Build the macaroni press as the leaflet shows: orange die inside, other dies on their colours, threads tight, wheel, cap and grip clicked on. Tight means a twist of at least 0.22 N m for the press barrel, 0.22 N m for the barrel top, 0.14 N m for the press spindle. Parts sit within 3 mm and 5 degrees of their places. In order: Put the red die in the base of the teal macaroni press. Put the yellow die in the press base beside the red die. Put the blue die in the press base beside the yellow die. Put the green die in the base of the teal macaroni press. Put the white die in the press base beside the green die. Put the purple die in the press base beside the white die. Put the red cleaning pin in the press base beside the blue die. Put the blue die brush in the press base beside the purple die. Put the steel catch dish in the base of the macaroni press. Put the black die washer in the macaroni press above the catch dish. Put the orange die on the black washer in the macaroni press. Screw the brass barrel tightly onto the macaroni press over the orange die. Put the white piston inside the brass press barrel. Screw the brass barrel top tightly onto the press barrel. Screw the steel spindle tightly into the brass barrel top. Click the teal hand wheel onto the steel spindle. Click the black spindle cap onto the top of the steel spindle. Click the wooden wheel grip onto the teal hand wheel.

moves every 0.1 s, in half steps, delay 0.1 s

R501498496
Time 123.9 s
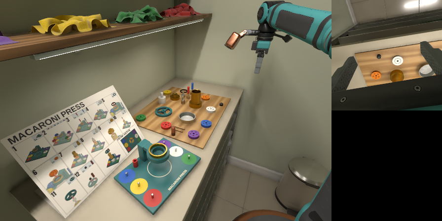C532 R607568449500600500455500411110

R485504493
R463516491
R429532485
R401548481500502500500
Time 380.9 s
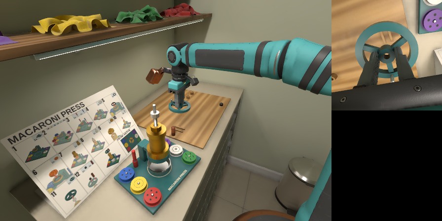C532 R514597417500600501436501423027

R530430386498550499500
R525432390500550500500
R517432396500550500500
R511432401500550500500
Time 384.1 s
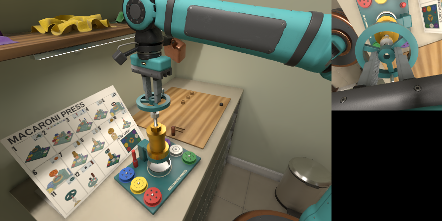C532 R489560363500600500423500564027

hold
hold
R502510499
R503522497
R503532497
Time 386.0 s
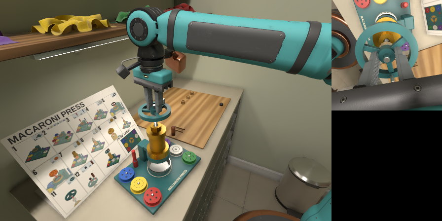C532 R489569363499600500423499564027

R502506499
R502498499
R502492499
hold
hold
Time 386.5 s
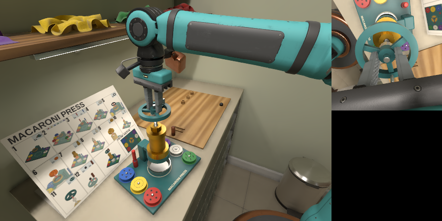C532 R489569363500600500423500564027

hold
R502492499500500500512
hold
hold
hold
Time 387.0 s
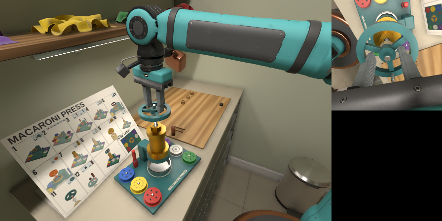C532 R489568363500600500423500564039

R502494501
R506474502
R510454509
R525444528
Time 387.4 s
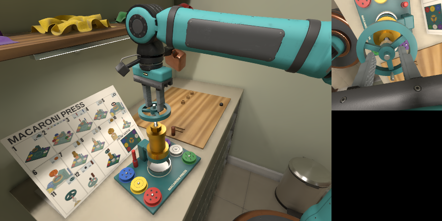C532 R489565363500600500423500564039

R541450550
R562470577
R579492597
R588514610
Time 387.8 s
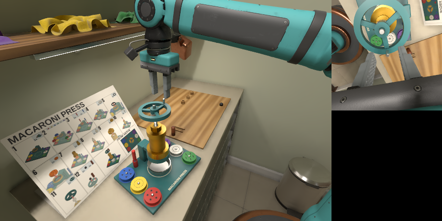C532 R497560374500600499423500563039

R591530613501502498500
R591542613
R591548613502502499505
R590552611
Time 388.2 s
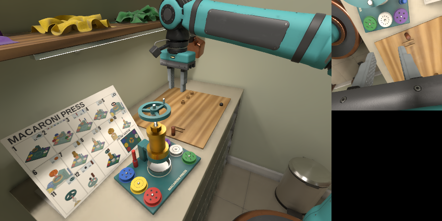C532 R511565392500600499423501564043

R590554609
R588558608
R586560608
R586562608
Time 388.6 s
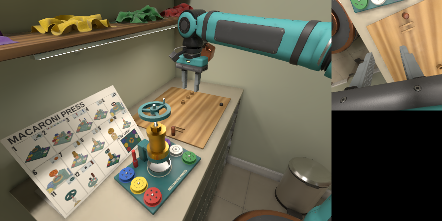C532 R525575410499600499423500564044

R586564608
R586564608
R587566606
R585566605
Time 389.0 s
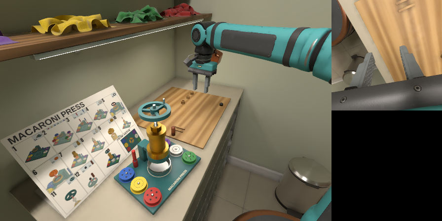C532 R539585427499600499423500564044

R585566605
R583568605
R583568605
R584570603
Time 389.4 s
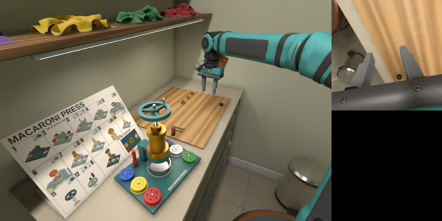C532 R551595443499600499423500564044

R584570603
R584572603
R582574602
R582576602
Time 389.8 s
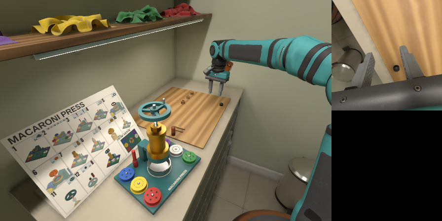C532 R566608462500600499423500564044

R581578600
R575580596
R568580585
R553570566
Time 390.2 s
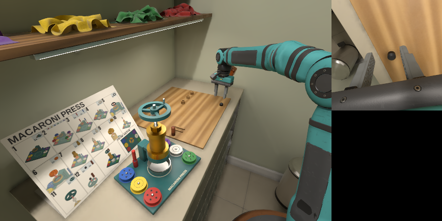C532 R578620477500600499423500564044

R535558542
R519536520
hold
hold
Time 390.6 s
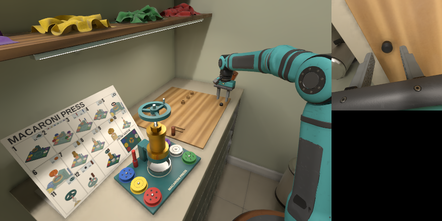C532 R583628483500600500423500564044

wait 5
R499496498
hold
hold
R501516496
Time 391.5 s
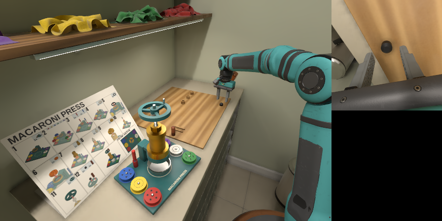C532 R582628483500600500423500564044

R501534496
R501544496
R501540498
R501526498
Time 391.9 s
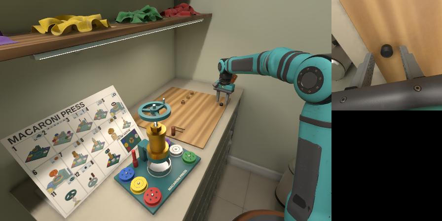C532 R583634483500600500423500564044

R501514498
hold
hold
hold
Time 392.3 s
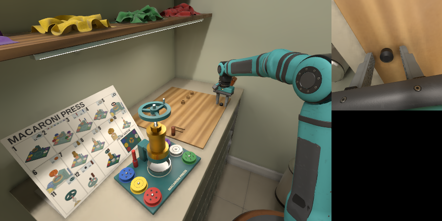C532 R582637483500600500423500564044

R501496498500502500460
R501496498500502500460
R501498498500500500468
hold
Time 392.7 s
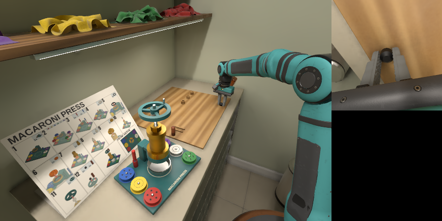C532 R582637483500600500424500565021

R501490498
R501478498
R501466496
R501462496
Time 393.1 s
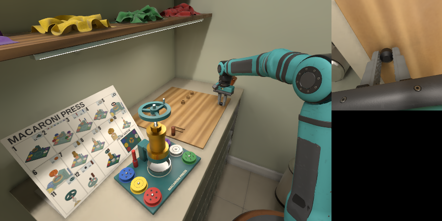C532 R582634483500600500423500564021

R501468498
R501480498
hold
hold
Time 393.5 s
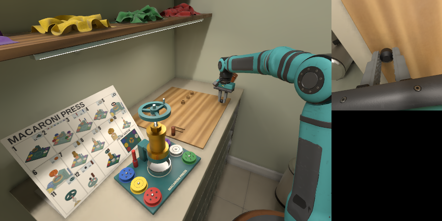C532 R582631483500600500423500564021

hold
R492474485
R478452468
R459426444
R444416424
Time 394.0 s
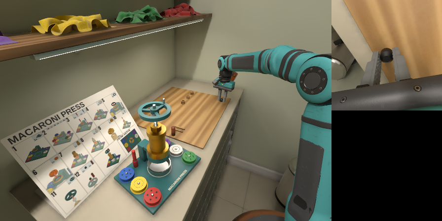C532 R580625479500600500423500564021

R431414410
R427416403
R424420398
R423422397
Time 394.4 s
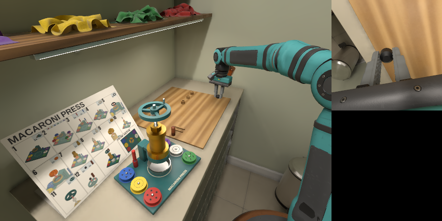C532 R568612465501600500424500564021

R423424395
R423426395
R423426395
R421428395
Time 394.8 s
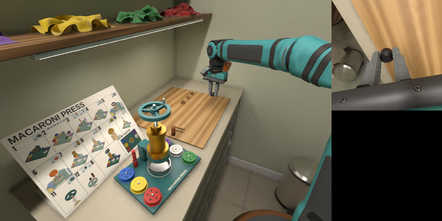C532 R556600448501600500423500564021

R419428394
R419430394
R419430394
R421430395
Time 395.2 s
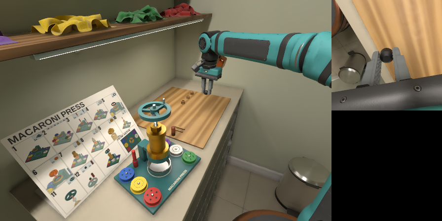C532 R542589432501600500423500564021

R419430394
R420432392
R418434392
R418434392
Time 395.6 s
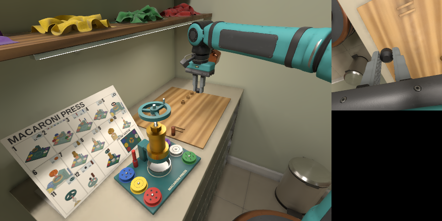C532 R529579415501600501424500564021

R418434392
R418436392
R418438392
R419440390
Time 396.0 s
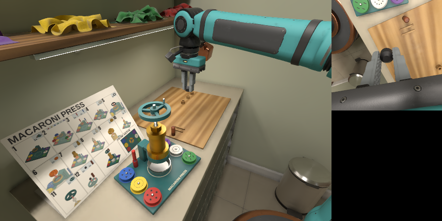C532 R516568398501600501424500564021

R417444389
R415448388
R413454388
R415462388
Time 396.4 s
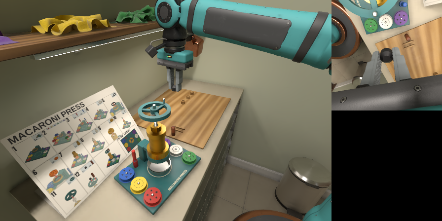C532 R504561382501600501424500564021

R421478397
R431498410
R453518435
R470530460
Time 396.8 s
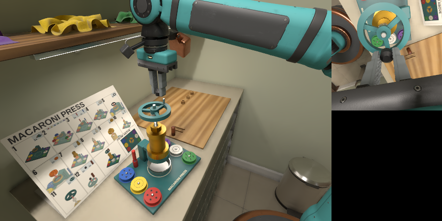C532 R490558365501600501423500564021

R487526481
R496516493
hold
hold
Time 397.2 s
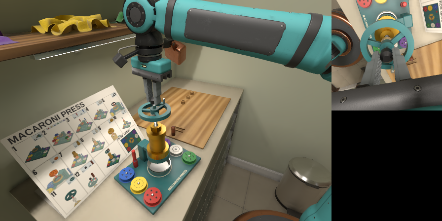C532 R489562363500600500423500564021

hold
hold
hold
R502498501
R504498501
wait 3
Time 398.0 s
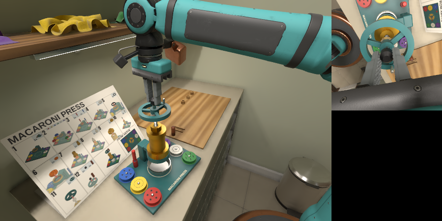C532 R489562363500600500423500564021

R502510501
R502520501
R502526501
R502522499
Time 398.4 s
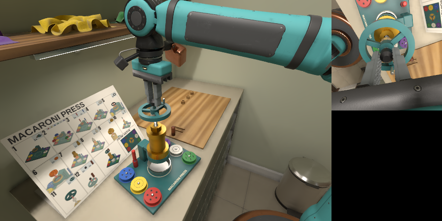C532 R489565363500600500423500564021

R502514499
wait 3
R502504499
R502508499
R502512499
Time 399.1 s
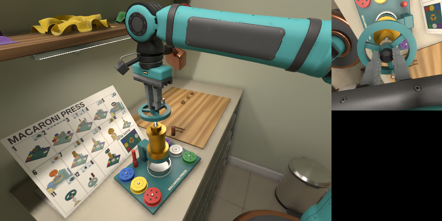C532 R489566363500600500423500564021

R502514501
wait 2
R502508499
R502502499
R502498499
R504494499
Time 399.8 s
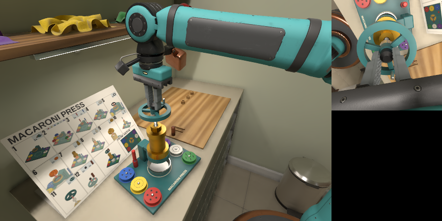C532 R489567363500600500423500564021

R504492499
hold
hold
R504492499500500500513
hold
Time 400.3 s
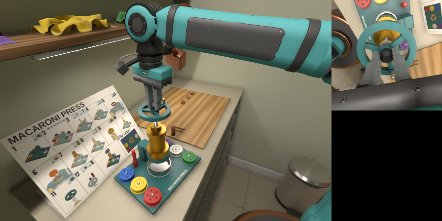C532 R489567363500600500424500564021

hold
hold
R500496500
R500472500
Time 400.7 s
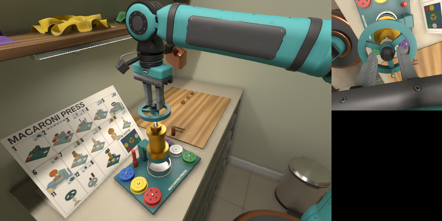C532 R489566363500600500424500564034

R501442502
R505416510
R510406522
R516428538
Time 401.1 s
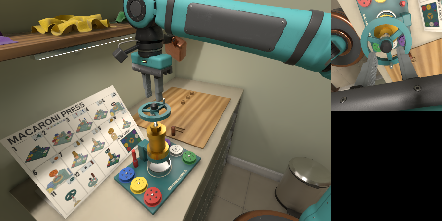C532 R489555364500600500424500564034

R519460556500500500508
R523510576
R527548590
R530580595
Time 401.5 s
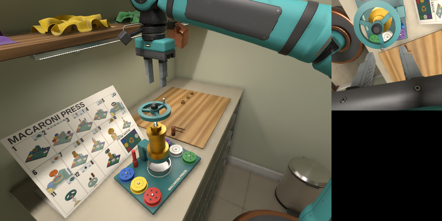C532 R492553375500600499423500564042

R530596593
R530606588
R529612584
R528616581
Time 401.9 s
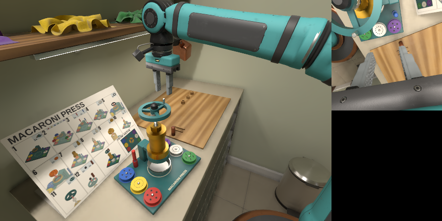C532 R497570390500600499424501564042

R526618579502498499500
R527620577
R525622575
R523626568502500501500
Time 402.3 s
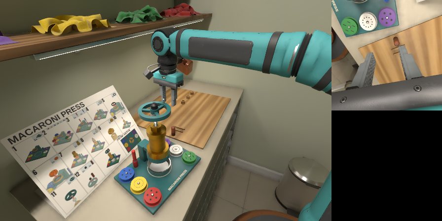C532 R501589403500600499423501564042

R521628561
R518626551
R513622540
R509600526
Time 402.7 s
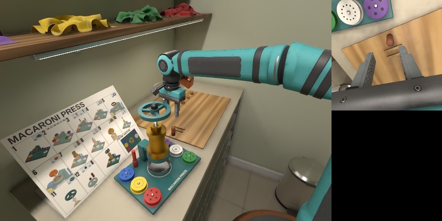C532 R504610412500600499423500564042

R507574512
R503540503
R502518501
hold
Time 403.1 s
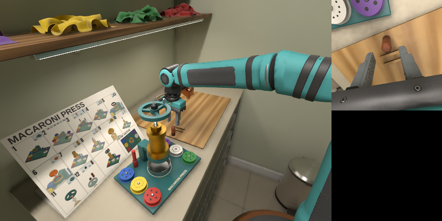C532 R504620414500600500423500564042

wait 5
R501498496
hold
hold
R501520496
R501544496
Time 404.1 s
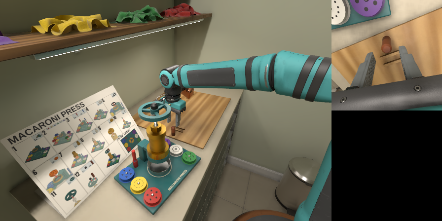C532 R504620414500600500423500564042

R501558496
R501552498
R501536498
R501518498
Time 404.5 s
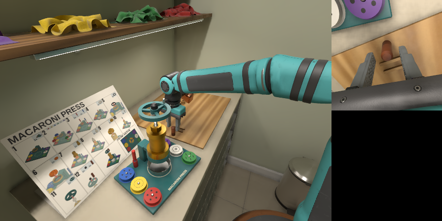C532 R504629414500600500423500564042

hold
hold
hold
R502498499500500500460
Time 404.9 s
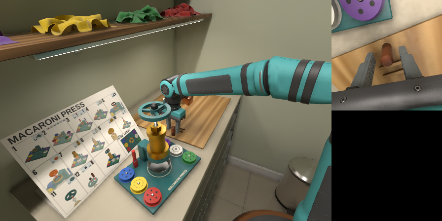C532 R504631414500600500423500564042

R502498499500500500460
R501498498500500500462
R501498498
hold
